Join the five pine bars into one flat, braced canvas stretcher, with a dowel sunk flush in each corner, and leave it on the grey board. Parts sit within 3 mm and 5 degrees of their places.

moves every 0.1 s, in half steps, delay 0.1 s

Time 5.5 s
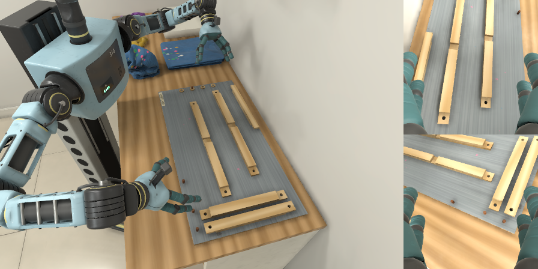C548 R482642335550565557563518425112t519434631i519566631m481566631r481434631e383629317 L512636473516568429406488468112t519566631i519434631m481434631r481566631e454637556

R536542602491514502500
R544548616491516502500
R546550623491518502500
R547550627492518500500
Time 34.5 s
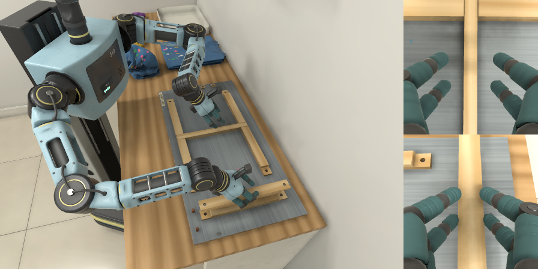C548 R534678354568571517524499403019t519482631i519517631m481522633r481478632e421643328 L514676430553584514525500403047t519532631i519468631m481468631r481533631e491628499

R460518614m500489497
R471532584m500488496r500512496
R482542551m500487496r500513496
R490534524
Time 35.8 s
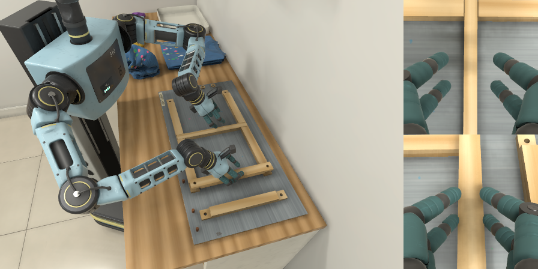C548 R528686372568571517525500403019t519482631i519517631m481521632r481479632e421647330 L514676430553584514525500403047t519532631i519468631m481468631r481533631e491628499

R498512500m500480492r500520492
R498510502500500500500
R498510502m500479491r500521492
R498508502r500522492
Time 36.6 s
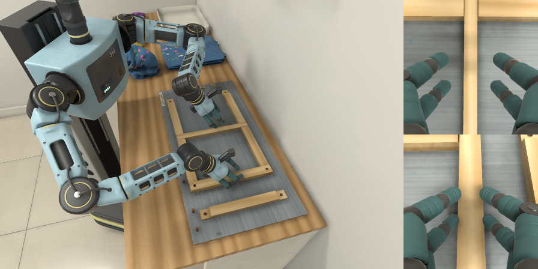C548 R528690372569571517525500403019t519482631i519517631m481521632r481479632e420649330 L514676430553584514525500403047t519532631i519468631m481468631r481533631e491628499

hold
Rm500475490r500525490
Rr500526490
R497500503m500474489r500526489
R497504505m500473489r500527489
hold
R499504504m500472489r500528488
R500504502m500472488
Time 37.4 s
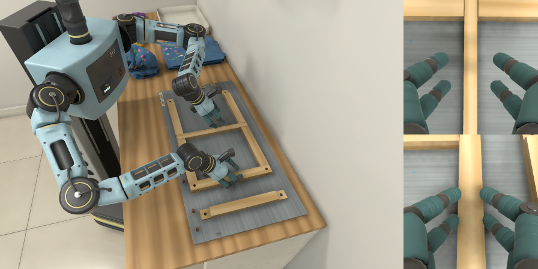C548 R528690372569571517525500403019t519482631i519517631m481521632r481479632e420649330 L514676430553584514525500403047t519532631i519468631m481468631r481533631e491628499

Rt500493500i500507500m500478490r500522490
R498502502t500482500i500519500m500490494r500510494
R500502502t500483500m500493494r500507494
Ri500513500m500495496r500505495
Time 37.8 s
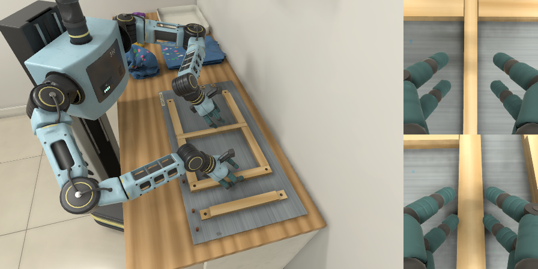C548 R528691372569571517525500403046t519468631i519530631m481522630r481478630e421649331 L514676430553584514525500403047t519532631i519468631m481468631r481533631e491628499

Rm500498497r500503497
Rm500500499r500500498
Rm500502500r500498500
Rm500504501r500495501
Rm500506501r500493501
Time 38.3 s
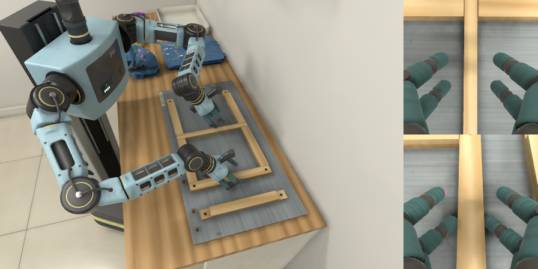C548 R528691372569571517525500403055t519464631i519536631m481524629r481476628e421650331 L514676430553584514525500403047t519532631i519468631m481468631r481533631e491628499

Rm500509502r500490502
Rm500510502r500491502
Rr500493502
R498494502 L498496502
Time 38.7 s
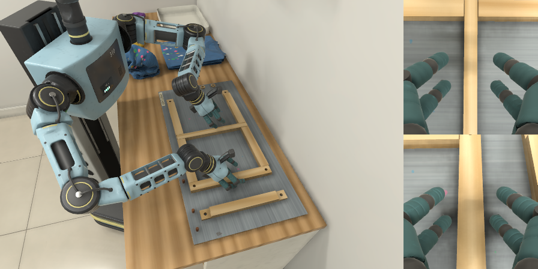C548 R528691372569571517525500403055t519464631i519536631m481533631r481467630e421650331 L514676430553584514525500403047t519532631i519468631m481468631r481533631e491628499

R498480502 L498480502
R498460502 L498462502e503474497
R498434502m500501500r500499500 L498452502e504456499
R500414502 L500452502e504454501
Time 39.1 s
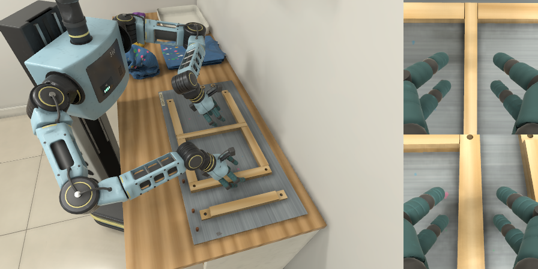C548 R528686372569571517525500403055t519464631i519536631m481535631r481465631e421648330 L514672430553584514525500403047t519532631i519468631m481468631r481533631e491625499

R500406502 L500466502e502472500
R499406504 Le500488498
R500420502
R498438502
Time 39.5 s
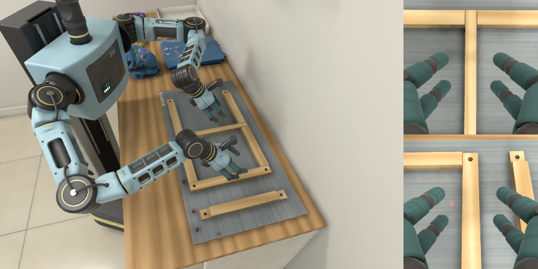C548 R528673372569571517525500403055t519464631i519536631m481536631r481464631e422644329 L514668430553584514525500403047t519532631i519468631m481468631r481533631e491621499

R498462502 L498498502
hold
hold
hold
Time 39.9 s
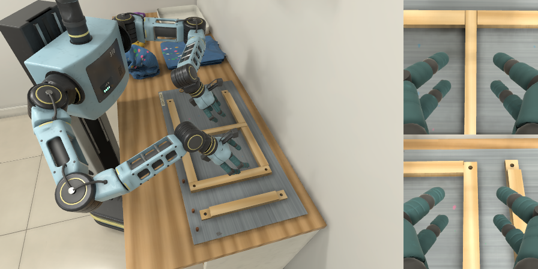C548 R528667372569571517525500403055t519464631i519536631m481536631r481464631e423641328 L514668430553584514525500403047t519532631i519468631m481468631r481533631e491621499

hold
hold
B499495505
B498486514
B497475525
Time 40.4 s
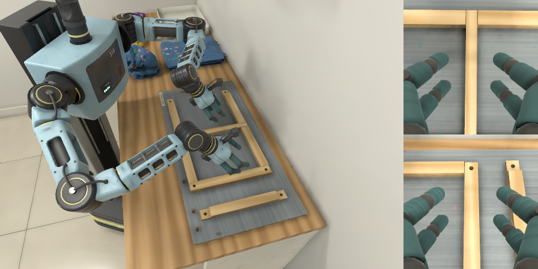C548 R529667374568571518526499404055t519464631i519536631m481536631r481464631e424641327 L513668431553584514526500404047t519532631i519468631m481468631r481533631e489621498

B496465535
B496456543
B496448550
B495442556
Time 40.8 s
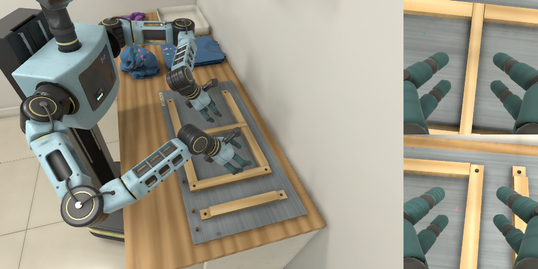C548 R530667374566571526538499407055t519464631i519536631m481536631r481464631e432641315 L508668429551584521538500407047t519532631i519468631m481468631r481533631e476621493

B495438562
B495435565
R498498500 B495434566
B495434565
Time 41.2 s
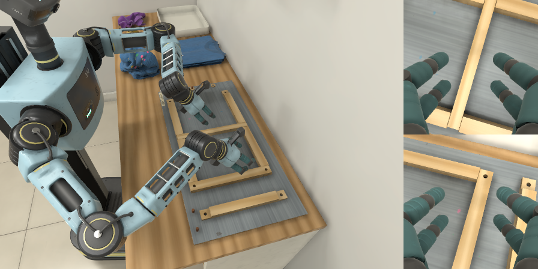C548 R532667375560571537553500415055t519464631i519536631m481536631r481464631e444641303 L501668425547584529553500415047t519532631i519468631m481468631r481533631e462621486

B495437563
B495440559
B495446554
B496452547
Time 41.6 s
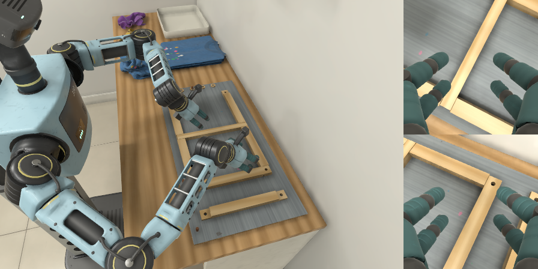C548 R535667376553571548567500426055t519464631i519536631m481536631r481464631e461641290 L495668420541584537567500426047t519532631i519468631m481468631r481533631e444621473

B496461539
B497470530
B498480520
B499490510
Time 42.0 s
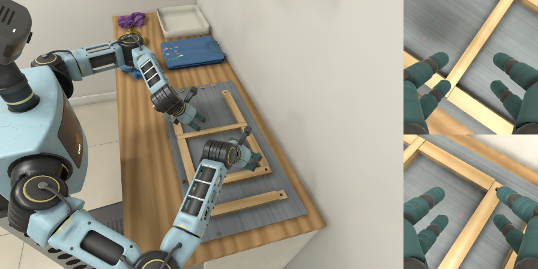C548 R536667378547571553575500434055t519464631i519536631m481536631r481464631e473641283 L492668417536584541575500434047t519532631i519468631m481468631r481533631e435621463

hold
hold
hold
hold
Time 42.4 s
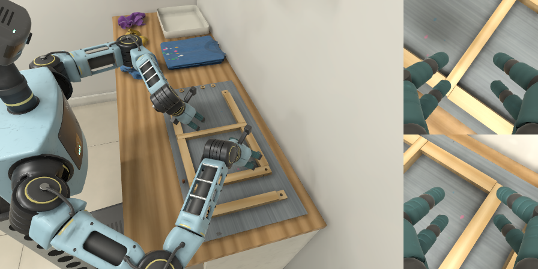C548 R536667379547571553576500435055t519464631i519536631m481536631r481464631e475641282 L491668418536584541576500434047t519532631i519468631m481468631r481533631e433621461

R502504490497504505500t500502500i500498500m500498500r500502500 L499502504500508498500t500501500i500499500m500499500r500501500
R505508485493510511500t500505500i500495500m500495500r500505500 L499506514500516498500
R509514477487516520500 L497510524503524497500
R513518470484520525500t500505500i500495500m500495500r500505500 L497514532503532495500i500499500
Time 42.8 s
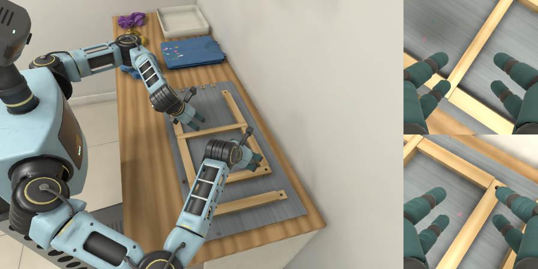C548 R537669376545574549573501431049t519468631i519533631m481533631r481467631e476641283 L491669419539583539571500430049t519533631i519468631m481467631r481533631e431621464

R514522464481524529500i500496500m500496500r500504500 L498516536503538495500
R517524463481526531500t500510498i500485497m500485497r500515497 L499516539503542495500
R517524461481526531500t500504499i500495499m500495499r500505499 L499518541504544493500
R517526461481526531500t500499500i500501500m500501500r500499500 L499516541504544493500
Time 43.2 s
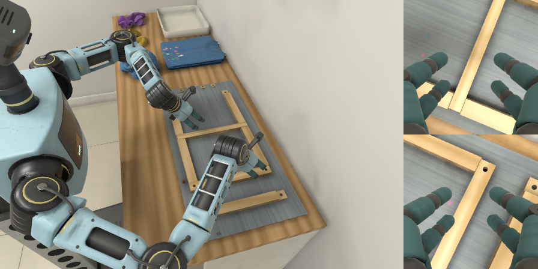C548 R540673370537586536562505422031t519476630i519523630m481523630r481477630e478639287 L492671425550581531554499416049t519533631i519467631m481467631r481533631e424621472

R517526459481526531500t500496501r500495501 L497518540504544493500
R517526461479526530500 L497518540504544493500
R517524459478528532500 L498516538504542493500
R517524459478528532500 L498516534503538495500
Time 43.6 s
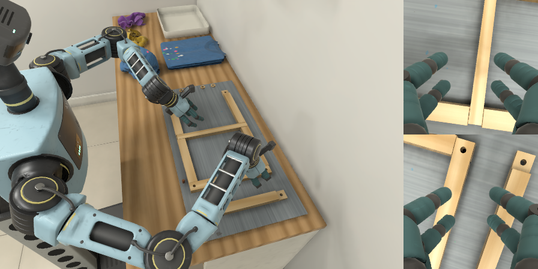C548 R543677363526594521549506413040t519472631i519528631m481528631r481472631e480637293 L492674431559578519532500405049t519533631i519467631m481467631r481533631e413622480

R517526459481526531500 L500512529501532496500
R517528459481526531500 L499508522501524496500
R519528461481526529500 L499504514
R517532463481524529500 L498502508500508498500
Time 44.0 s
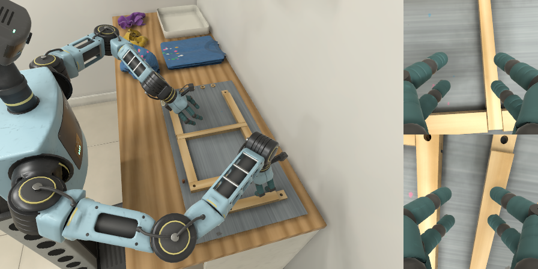C548 R545682357512599510537504407041t519472631i519529631m481529631r481472631e482635299 L492676435563577511518500402049t519533631i519467631m481467631r481533631e406623483

R511536470485518521500
R507540479489512514500
R503530488
hold
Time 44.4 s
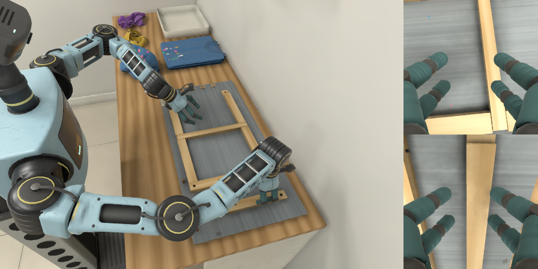C548 R547688353501600501527501404041t519472631i519529631m481529631r481472631e483634308 L493676435564577510515500401049t519533631i519467631m481467631r481533631e405623484

hold
R496502499500502500500
R496500499
hold
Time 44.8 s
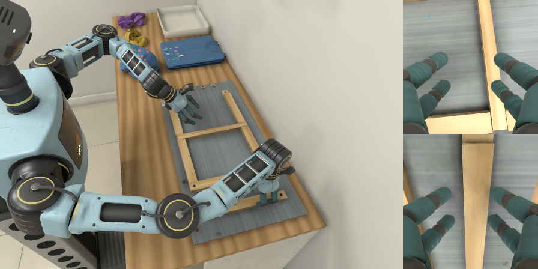C548 R547689352500600500526500403041t519472631i519529631m481529631r481472631e483634309 L492676435564577510515500401049t519533631i519467631m481467631r481533631e404623484

R498498500500500500500
hold
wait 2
R500502492 L499496496493498496500
R501508486 L498492491483496494500
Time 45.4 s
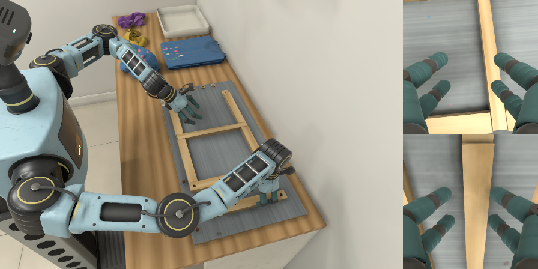C548 R547689352500600500526500403041t519472631i519529631m481529631r481472631e483634310 L492676435564577510515500401049t519533631i519467631m481467631r481533631e405623484

R501514486 L499488487474494490500
R498516491 L498484483466492488500
R497518495 L498482483460492485500
R498518498t500506500i500495500m500495500r500505500 L498482481456492484500
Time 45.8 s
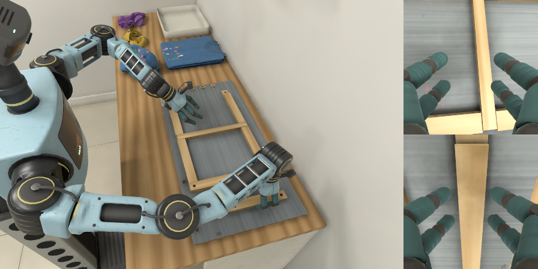C548 R548691351500600500526500403041t519472631i519529631m481529631r481472631e483635309 L493674433567574501519485403049t519533631i519467631m481467631r481533631e400624486

R498516500t500502500i500497500m500497500r500503500 L498482481454492484500
R498514500t500511497i500483495m500483495r500517495 L498482481454492484500
R496510499t500505500i500496500m500496500r500504500 L499482479454492484500
Ri500500501m500497501r500500501 L499484479456492484500
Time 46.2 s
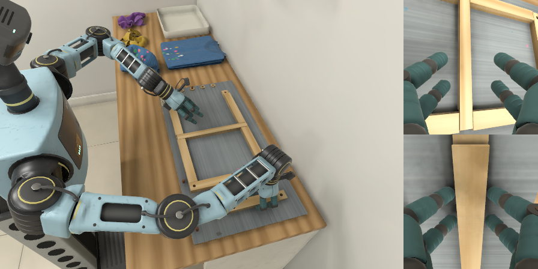C548 R548694350500600500526500403032t519476631i519524630m481524630r481477630e483636310 L493672430573567488520462410049t519533631i519467631m481467631r481533631e396626487

Rt500506499i500489498m500490498r500511498 L500482480457490482500e474512505
Rt500516494i500472489m500473489r500528489 L500484480457490482500
Rt500526487i500460477m500460477r500540477 L499482479454492484500
L499484477454492484500
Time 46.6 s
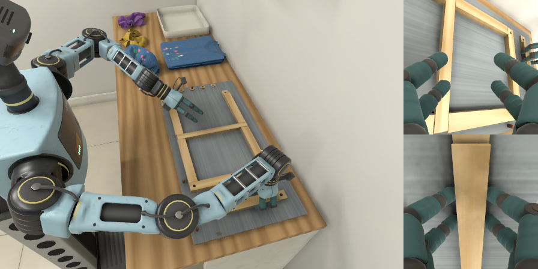C548 R548695351500600500526500403027t519479631i519522631m481522631r481479631e483636310 L493669427580556477520440423049t519533631i519467631m481467631r481533631e391628488

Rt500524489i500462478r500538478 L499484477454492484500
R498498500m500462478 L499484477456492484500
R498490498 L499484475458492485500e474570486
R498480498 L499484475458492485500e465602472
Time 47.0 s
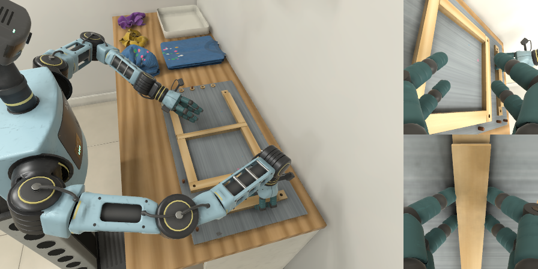C548 R548695351500600500526500403025t519480630i519521630m481521630r481480630e483636310 L493666423585542469517421441049t519533631i519467631m481467631r481533631e387632488

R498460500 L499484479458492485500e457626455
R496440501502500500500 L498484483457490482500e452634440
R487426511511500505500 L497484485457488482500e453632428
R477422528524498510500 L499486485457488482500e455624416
